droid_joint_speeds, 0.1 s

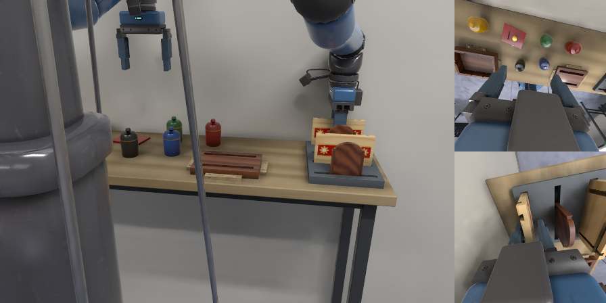R joints 16 28 50 0 -78 73, 566 -354 866, 0 0 -100, -100 -2 0, 31. L joints -13 18 96 0 -114 13, 519 116 1032, 0 0 -100, 0 -100 0, 94. Torso joints 831. Base. Camera -365 -229 1172, 92 15 -37, 16 -99 0

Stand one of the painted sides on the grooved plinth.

[0.00, -0.01, 0.03, 0.00, -0.03, 0.00, 1.00, 0.00, 0.00, 0.01, 0.00, 0.00, 0.00, 0.00, 0.000, 0.000, 0.000, 0.00]
